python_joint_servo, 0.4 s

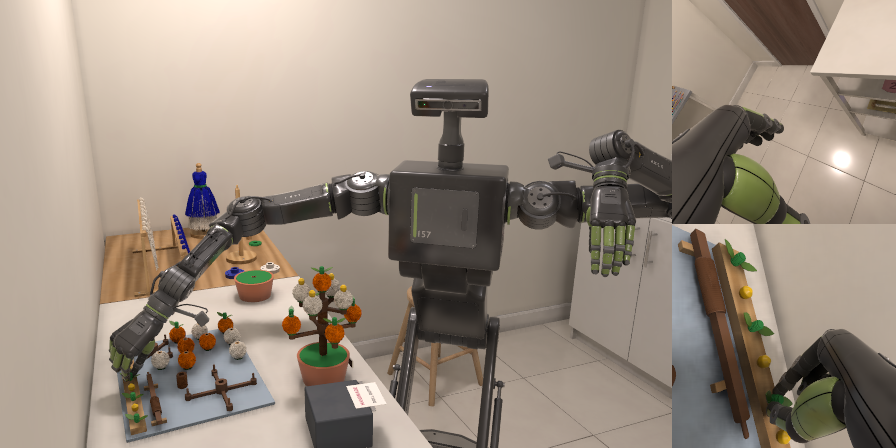R joints 67 68 -83 64 55 -35 19, 559 -613 38, 4 -35 -94, 99 -13 9, 0, tips 15 33 124, 17 52 125, 7 43 72, -10 40 64, -21 39 58. L joints 36 96 5 135 98 -89 45, 317 324 329, 0 0 -100, -100 0 0, 96, tips 15 12 123, 21 -106 124, 4 -106 125, -13 -107 122, -28 -104 102. Torso joints 396. Base. Camera 1459 177 721, -91 -31 -29, -32 95 -1
right.servo_j([1.169, 1.187, -1.451, 1.125, 0.961, -0.609, 0.330])
right.gripper.move(0.000)
right.move_thumb(0.015, 0.033, 0.124)
right.move_index(0.017, 0.052, 0.125)
right.move_middle(0.007, 0.043, 0.072)
right.move_ring(-0.010, 0.040, 0.064)
right.move_little(-0.021, 0.039, 0.058)
left.servo_j([0.634, 1.677, 0.093, 2.359, 1.704, -1.553, 0.793])
left.gripper.move(0.096)
left.move_thumb(0.015, 0.012, 0.123)
left.move_index(0.021, -0.106, 0.124)
left.move_middle(0.004, -0.106, 0.125)
left.move_ring(-0.013, -0.107, 0.122)
left.move_little(-0.028, -0.104, 0.102)
torso.move(0.396)
base.move(0.000, 0.000, 0.000)

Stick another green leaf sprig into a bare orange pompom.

right.servo_j([1.176, 1.195, -1.447, 1.137, 0.964, -0.621, 0.325])
right.move_thumb(0.016, 0.046, 0.120)
right.move_index(0.019, 0.040, 0.120)
right.move_middle(0.007, 0.043, 0.067)
right.move_ring(-0.010, 0.040, 0.059)
right.move_little(-0.021, 0.040, 0.054)
